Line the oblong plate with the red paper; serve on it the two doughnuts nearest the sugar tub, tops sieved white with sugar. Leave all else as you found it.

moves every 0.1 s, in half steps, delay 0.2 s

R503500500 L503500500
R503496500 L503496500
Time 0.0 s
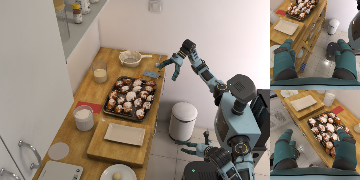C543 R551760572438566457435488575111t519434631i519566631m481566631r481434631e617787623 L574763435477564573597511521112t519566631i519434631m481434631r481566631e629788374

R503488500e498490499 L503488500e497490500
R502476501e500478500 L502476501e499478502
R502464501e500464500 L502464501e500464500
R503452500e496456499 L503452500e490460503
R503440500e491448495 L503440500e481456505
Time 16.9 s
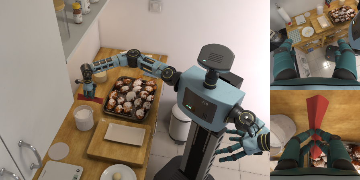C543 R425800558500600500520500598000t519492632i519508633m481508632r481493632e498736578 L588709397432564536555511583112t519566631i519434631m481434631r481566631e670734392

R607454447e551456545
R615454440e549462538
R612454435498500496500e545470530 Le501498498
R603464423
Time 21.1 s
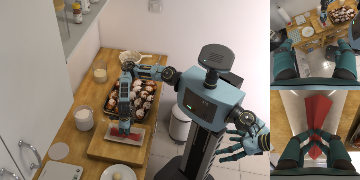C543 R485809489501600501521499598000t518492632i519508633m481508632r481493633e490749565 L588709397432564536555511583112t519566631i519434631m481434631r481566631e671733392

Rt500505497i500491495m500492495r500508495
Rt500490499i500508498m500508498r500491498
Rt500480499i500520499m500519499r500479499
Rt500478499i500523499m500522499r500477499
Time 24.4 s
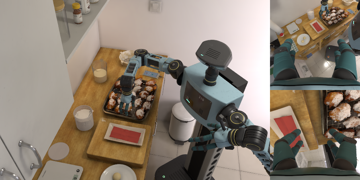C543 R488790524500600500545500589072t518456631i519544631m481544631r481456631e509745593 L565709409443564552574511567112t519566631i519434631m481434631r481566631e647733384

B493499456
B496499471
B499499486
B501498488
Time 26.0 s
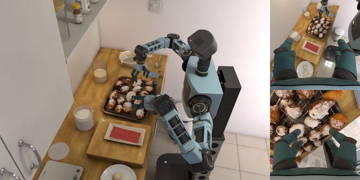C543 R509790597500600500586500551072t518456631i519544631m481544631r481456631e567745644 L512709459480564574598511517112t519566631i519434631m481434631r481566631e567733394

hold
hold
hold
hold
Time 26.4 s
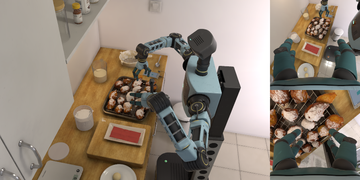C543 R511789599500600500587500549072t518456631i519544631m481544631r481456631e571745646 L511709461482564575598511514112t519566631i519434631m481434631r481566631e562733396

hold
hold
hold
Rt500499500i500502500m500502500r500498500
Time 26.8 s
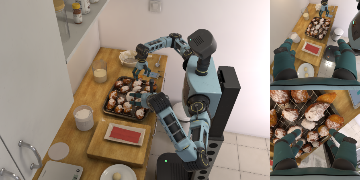C543 R511790599500600500587500549072t518456631i519544631m481544631r481456631e571745646 L511709461482564575598511514112t519566631i519434631m481434631r481566631e562733396

R498500503503494502500t500492500i500509500m500509500r500491500
R494502508506486505500
R485504516513472510500
R478504521516458515500
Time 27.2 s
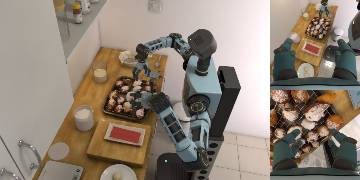C543 R511790599500600501586500551080t518452631i519548631m481548631r481452632e571745646 L511709461482564575598511515112t519566631i519434631m481434631r481566631e562733396

R469506529521444522500t500499500
R464508533525434527500
R460510538525430532500
R459510539523428536500
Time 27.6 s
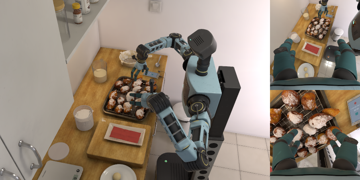C543 R505791604487599510567501574088t518448631i519553631m481552631r481448631e572745646 L511709461482564575598511515112t519566631i519434631m481434631r481566631e562733396

R461508540519428538500
R461508540516426538500
R461510543512428540500
R461510543506428541500
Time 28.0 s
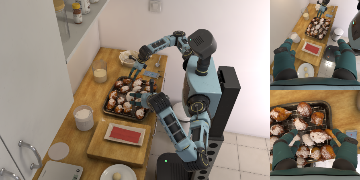C543 R498792610466593512536501593089t518448631i519553631m481552631r481448631e578742648 L511709461482564575598511514112t519566631i519434631m481434631r481566631e562733396

R464508540502432540500
R469506537500440536500
R475504529499456527500
R483502522500470520500
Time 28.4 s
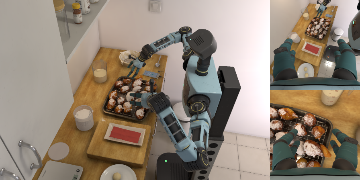C543 R491794616445583497495501600089t518448631i519553631m481553631r481448631e589735649 L511709461482564575598511514112t519566631i519434631m481434631r481566631e562733396

R490502513499484512500
R498500506
hold
hold
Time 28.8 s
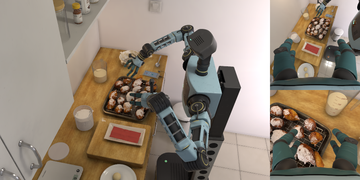C543 R487795619438577486478500598089t518448631i519553631m481553631r481448631e592732649 L511709461482564575598511515112t519566631i519434631m481434631r481566631e562733396

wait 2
R500506500t500504500i500496500m500495500r500504500
R496516499
R491532498t500504500i500496500
R486548499t500504500i500496500m500495500r500504500
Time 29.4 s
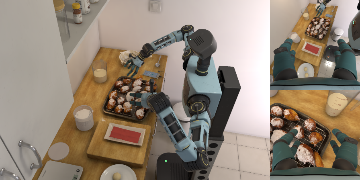C543 R488795619437577486478500597088t518448631i519552631m481552631r481448631e592732649 L511709461482564575598511515112t519566631i519434631m481434631r481566631e562733396

R482560496t500504500i500496500r500504500
R481562498i500495500m500495500r500504500
R484558498t500501500i500497500m500499500r500502500
R488550496t500504500i500495500m500494500r500505500
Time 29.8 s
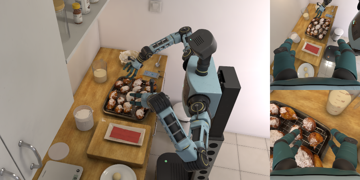C543 R485802619438577486478500597077t518454631i519548631m481546631r481453631e589736649 L511709461482564575598511515112t519566631i519434631m481434631r481566631e562733396

R492542497t500500499i500500499m500501500r500501500
R494534498t500499500i500501500
R496524499t500498500
R498516499r500499500
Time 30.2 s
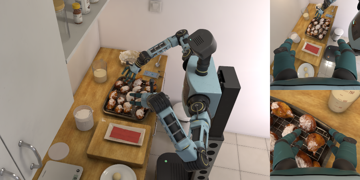C543 R482811618438577486478500597070t518457631i519543631m481542631r481456631e585741649 L511709461482564575598511515112t519566631i519434631m481434631r481566631e562733396

R500508500
hold
hold
Rt500506500i500494500m500494500r500505500
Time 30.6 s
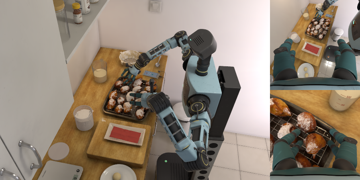C543 R481815618438577486478500597074t518455631i519545631m481545631r481456631e583743648 L511709461482564575598511515112t519566631i519434631m481434631r481566631e562733396

Rt500512500i500488500m500488500r500511500
Rt500512500i500488500m500488500r500511500
Rt500512500i500488500m500488500r500511500
Rt500507500r500508500
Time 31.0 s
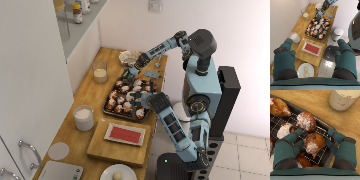C543 R481815618438577486478500598060t518463631i519539631m481538631r481462631e583743648 L511709461482564575598511515112t519566631i519434631m481434631r481566631e562733396

Ri500494499m500493499r500507499
Rt500504500i500496500m500495500
Ri500496500m500495500r500506500
Rm500495500r500505500
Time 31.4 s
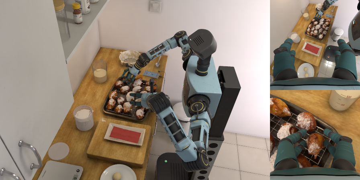C543 R481815618438577486478500598042t518471631i519529631m481532631r481468631e583743648 L511709461482564575598511515112t519566631i519434631m481434631r481566631e562733396

Rm500494500r500505500
Rt500503499i500496499m500495499r500505499
Rt500505499i500493499m500492498r500508498
Rt500501500i500498500m500496499r500504499
R501494498t500498501i500502501m500496500r500504500
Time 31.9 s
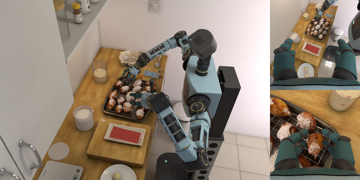C543 R481815618438577486478500598031t519477630i519524631m481529631r481471631e583743648 L511709461482564575598511515112t519566631i519434631m481434631r481566631e562733396

R503490500m500496500
R503480500m500495500r500504500
R503470500t500499500i500501500m500494499r500505499
R502456497m500493499r500506499
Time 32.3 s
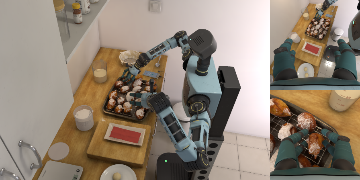C543 R481814618438577486478500598033t518475631i519525631m481529632r481471632e583743648 L511709461482564575598511515112t519566631i519434631m481434631r481566631e562733396

R501442493
R501428486m500493499r500506499
R502420481r500506499
R502418478m500494498r500506499
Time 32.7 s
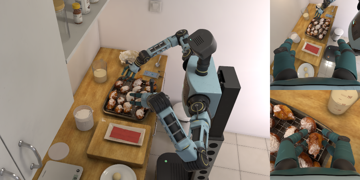C543 R481807618437577486478500598035t518474631i519525631m481527632r481473631e585740649 L511709461482564575598511515112t519566631i519434631m481434631r481566631e562733396

R503426480m500494498r500506499
R502442484r500506499
R501458488
R502476494r500506499
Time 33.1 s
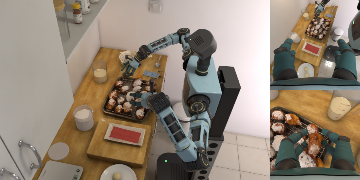C543 R482793614437577486478500598035t518474631i519525631m481526631r481474631e586737649 L511709461482564575598511515112t519566631i519434631m481434631r481566631e562733396

Rm500495499
hold
hold
R501500486500498500500
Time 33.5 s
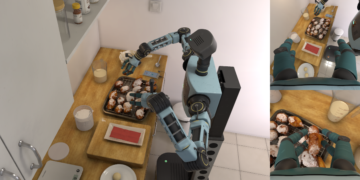C543 R482789613438577486478500598035t518474631i519525631m481525631r481475631e587736649 L511709461482564575598511515112t519566631i519434631m481434631r481566631e562733396

R500498467500496500500
R499498436500492500500
R497496409500490500500
R495496377499488502500e437544489
R494494358499486502500
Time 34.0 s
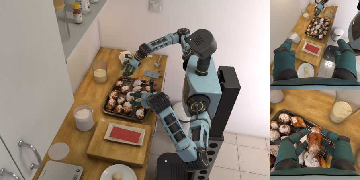C543 R481790609438577485476500597035t518474631i519525631m481525631r481475631e585738649 L511709461482564575598511515112t519566631i519434631m481434631r481566631e562733396

R494494345500484500500
R495494341500482500500
R495494341500482500500r500504499
R495494341499482502500
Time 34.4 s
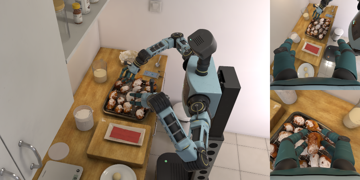C543 R480789587439577480469500595035t518474631i519525631m481525631r481475631e573746646 L511709461482564575598511515112t519566631i519434631m481434631r481566631e562733396

R496494342499484502500m500496500e392548424
R496494342499484502500
R497494341500482500500r500503499
R495494341500482500500m500496499r500503498
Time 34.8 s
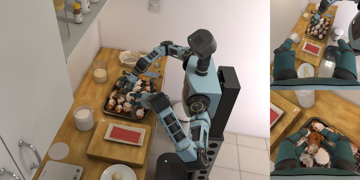C543 R479788560442577474459500591035t518474631i519525631m481525631r481475631e555757636 L511709461482564575598511515112t519566631i519434631m481434631r481566631e562733396

R495494341500482500500
R495494344499484502500r500502499
R495494344499484502500
R497498348499484502500
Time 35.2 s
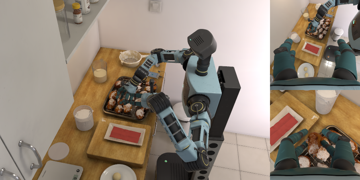C543 R477788533445577469451500587035t518474631i519525631m481525631r481475630e538762618 L511709461482564575598511515112t519566631i519434631m481434631r481566631e563733396

R497510358499484502500
R497524371497486500500
R497546396497490500500r500503500
R499560420
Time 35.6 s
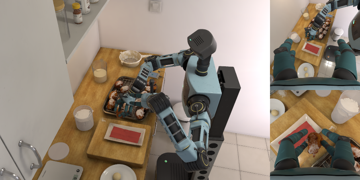C543 R476788506448577464443499582035t518474631i519525631m481525631r481475630e528762598 L511709460482564575598511515112t519566631i519434631m481434631r481566631e563733396

R499568449
R500566467r500503500
R499554484m500497499
R501542496
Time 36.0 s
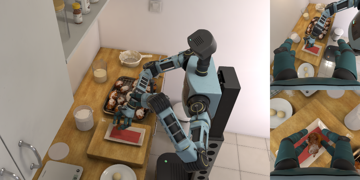C543 R476796490449577462439500580035t518474631i519525631m481525631r481474631e526764584 L511709460482564575598511515112t519566631i519434631m481434631r481566631e562733396

R502526501r500504500
R503516502t500495500i500506500m500503499r500498500
R502508504t500483500i500518500m500517499r500484500
Rt500481500i500520500m500523499r500477499
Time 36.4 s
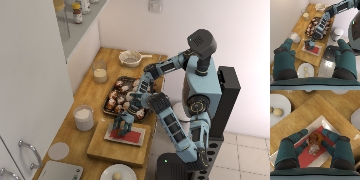C543 R476805488449577461439500580035t518474631i519525631m481525631r481474631e528767582 L511709461482564575598511515112t519566631i519434631m481434631r481566631e563733396

Rm500520499r500480499
Rm500510500r500490499
Rm500502501r500498500
Rm500499501
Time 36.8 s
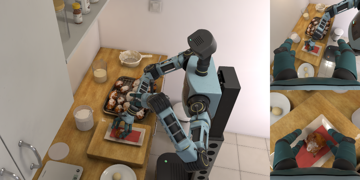C543 R476806488449577461439500580070t518456631i519543632m481544631r481456631e528767582 L511709461482564575598511515112t519566631i519434631m481434631r481566631e563733396

R503494502
R506488505r500501500
R509474507
R514462511
R517444514
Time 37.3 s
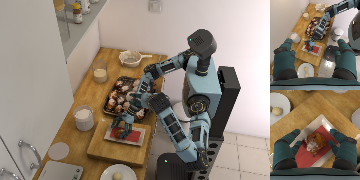C543 R476805488449577461439500580075t518455631i519546631m481547631r481453631e528767583 L511709461482564575598511515112t519566631i519434631m481434631r481566631e563733396

R520430516
R520420516
R519420515e489478507
R514434511
